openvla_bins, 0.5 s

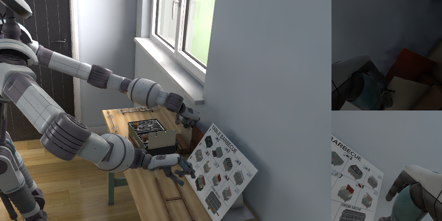R 87 287 1451, 65 74 19, 73 -54 -41, 24, tips 21 27 153, 22 89 155, 8 54 93. L 126 86 1957, -14 56 82, -96 12 -25, 0, tips 21 -49 153, 30 -66 155, 6 -68 154. Base. Camera 1053, 7 -90 -43

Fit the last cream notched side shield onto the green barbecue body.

128 128 128 128 128 128 51 128 128 128 128 128 128 128 128 128 130 102 115 128 128 128 0 128 128 128 128 128 128 128 128 128 128 128 128
